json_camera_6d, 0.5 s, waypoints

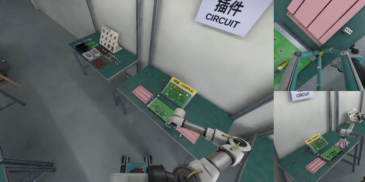R 333 351 1112, 0 58 81, -50 71 -51, 13, tips 0 -5 199, 16 9 199, -14 8 199. Base. Camera 1881, -1 -58 -81
{"arm": {"position": [0.333, 0.351, 1.112], "rotation": [0.868, 0.401, -0.291, -0.496, 0.705, -0.507], "gripper": 0.013, "thumb": [0.000, -0.005, 0.199], "index": [0.016, 0.009, 0.199], "middle": [-0.014, 0.008, 0.199]}, "base": [0.000, 0.000, 0.000]}

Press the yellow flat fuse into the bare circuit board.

{"arm": {"position": [0.332, 0.345, 1.104], "rotation": [0.866, 0.405, -0.293, -0.500, 0.703, -0.506], "gripper": 0.000, "thumb": [0.000, -0.001, 0.197], "index": [0.007, 0.004, 0.196], "middle": [-0.005, 0.003, 0.196]}, "base": [0.000, 0.000, 0.000]}
